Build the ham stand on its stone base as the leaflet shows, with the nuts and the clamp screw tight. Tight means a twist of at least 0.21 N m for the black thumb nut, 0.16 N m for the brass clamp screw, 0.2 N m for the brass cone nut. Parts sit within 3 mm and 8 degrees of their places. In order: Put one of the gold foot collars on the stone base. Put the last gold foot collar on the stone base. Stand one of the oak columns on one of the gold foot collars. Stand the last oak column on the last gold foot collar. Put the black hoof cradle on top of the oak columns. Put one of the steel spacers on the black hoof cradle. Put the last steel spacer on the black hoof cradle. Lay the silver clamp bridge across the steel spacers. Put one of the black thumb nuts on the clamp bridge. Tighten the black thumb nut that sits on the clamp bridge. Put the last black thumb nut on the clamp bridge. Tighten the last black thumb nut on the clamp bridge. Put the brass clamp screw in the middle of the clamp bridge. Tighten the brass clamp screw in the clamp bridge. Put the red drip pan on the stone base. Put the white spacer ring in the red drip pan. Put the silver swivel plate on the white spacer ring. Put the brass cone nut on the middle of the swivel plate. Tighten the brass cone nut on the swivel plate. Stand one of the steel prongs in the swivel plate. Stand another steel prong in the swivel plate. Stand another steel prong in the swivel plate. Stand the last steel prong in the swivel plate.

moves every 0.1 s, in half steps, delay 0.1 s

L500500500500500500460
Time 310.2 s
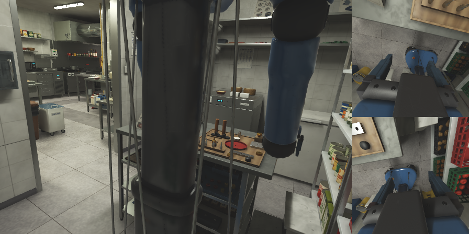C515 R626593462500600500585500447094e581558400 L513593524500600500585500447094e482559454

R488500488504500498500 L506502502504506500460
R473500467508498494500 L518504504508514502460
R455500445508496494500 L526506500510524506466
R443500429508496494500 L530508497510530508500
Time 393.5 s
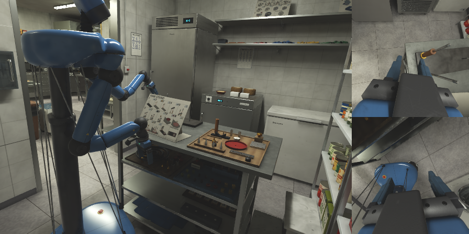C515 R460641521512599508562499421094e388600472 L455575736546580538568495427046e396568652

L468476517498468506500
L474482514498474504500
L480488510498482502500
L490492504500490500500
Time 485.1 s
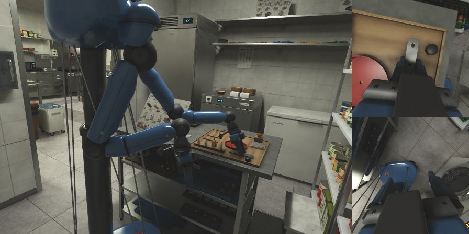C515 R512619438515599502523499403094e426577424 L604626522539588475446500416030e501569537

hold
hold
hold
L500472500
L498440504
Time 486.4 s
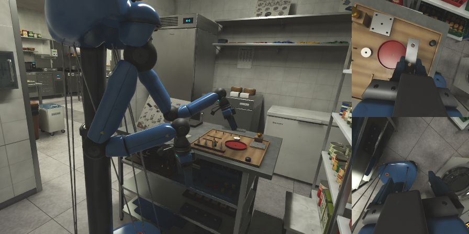C515 R512619438515599502523499403094e426577424 L593591542545587482460502409029e494574543

L467422575500482492500
L469424577500482490500
L468432583500480488500
L464440585500480490500
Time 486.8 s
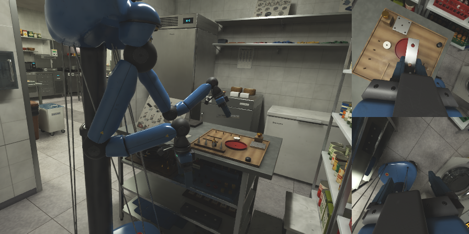C515 R512619438515599502523499403094e426577424 L586575559553584489473504404029e493574548

L460448589500480490500
L456456593500478490500
L452464595502478492500
L452468595502480494500
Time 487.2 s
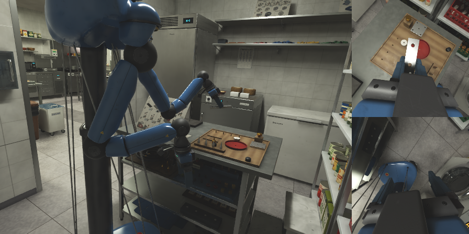C515 R512619438515599502523499403094e426577424 L577565579560580498489505401029e490574555

L450470595502480494500
L448472595502480494500
L448476593502480496500
L446478593502478496500
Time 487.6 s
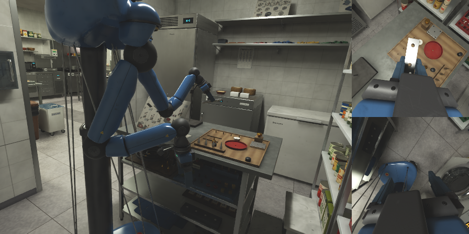C515 R512619438515599502523499403094e426577424 L566560600563577508504507400029e486574563

L444480593502478496500
L442482593502480498500
L440486591502480500500
L438488591502480500500
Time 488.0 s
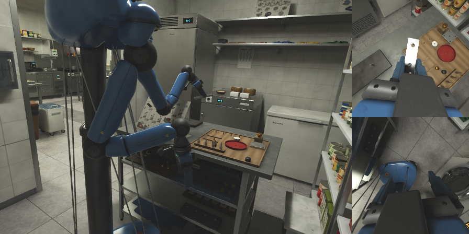C515 R512619438515599502523499403094e426577424 L553556621562576519520508402029e482573571

L436490591500480500500
L434492589500480502500
L432494587500480502500
L430496585500480502500
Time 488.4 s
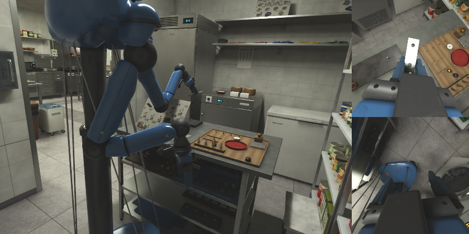C515 R512619438515599502523499403094e426577424 L540555641558577528535508406029e477570580

L430498585498480504500
L430500583496480506500
L428502581496480506500
L426504581496480504500
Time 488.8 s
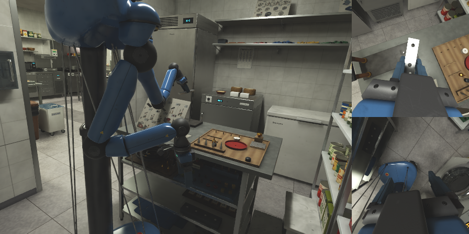C515 R512619438515599502523499403094e426577424 L524555660551579534548507412029e472567588

L424506581496480504500
L425506579494480506500
L425506577492480506500
L425508577492480504500
